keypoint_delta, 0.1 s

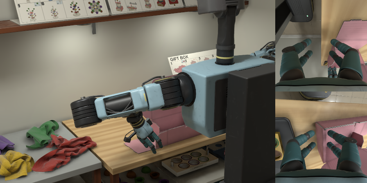R 279 755 1792, -31 94 -17, -81 -35 -47, 31, tips 18 -24 131, 19 24 131, -19 24 131, -19 -24 131. L 41 773 1548, 43 87 25, -49 0 87, 48, tips 18 32 131, 19 -32 131, -19 -33 131, -19 32 131. Base. Camera 827, -1 32 95, 100 3 0

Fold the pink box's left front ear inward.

R488468492504501505520508495i500501500m500500500r500500499 L500500500497500504501501496t500500500i500500500m500500500r500500500 B500500500
